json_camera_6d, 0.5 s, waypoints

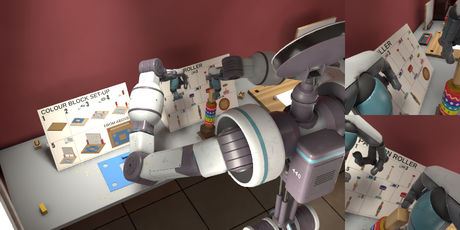R 190 -107 1814, -3 71 70, -20 -69 70, 25, tips 21 27 153, 22 90 154, 8 54 90. L 50 -104 1874, 37 76 53, -35 64 -68, 34, tips 24 -21 138, 23 -95 140, 9 -54 92. Base. Camera 1467, 2 -72 -70
{"right": {"position": [0.190, -0.107, 1.814], "rotation": [-0.980, 0.119, -0.159, -0.197, -0.691, 0.696], "gripper": 0.025, "thumb": [0.021, 0.027, 0.153], "index": [0.022, 0.090, 0.154], "middle": [0.008, 0.054, 0.090]}, "left": {"position": [0.050, -0.104, 1.874], "rotation": [0.859, -0.061, -0.508, -0.355, 0.644, -0.677], "gripper": 0.034, "thumb": [0.024, -0.021, 0.138], "index": [0.023, -0.095, 0.140], "middle": [0.009, -0.054, 0.092]}, "base": [0.000, 0.000, 0.000]}

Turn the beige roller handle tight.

{"right": {"position": [0.189, -0.107, 1.814], "rotation": [-0.832, 0.371, -0.413, -0.554, -0.592, 0.585], "gripper": 0.025, "thumb": [0.021, 0.027, 0.153], "index": [0.023, 0.090, 0.155], "middle": [0.008, 0.055, 0.092]}, "left": {"position": [0.050, -0.104, 1.874], "rotation": [0.859, -0.061, -0.508, -0.355, 0.644, -0.678], "gripper": 0.034, "thumb": [0.023, -0.021, 0.138], "index": [0.023, -0.095, 0.140], "middle": [0.009, -0.054, 0.092]}, "base": [0.000, 0.000, 0.000]}
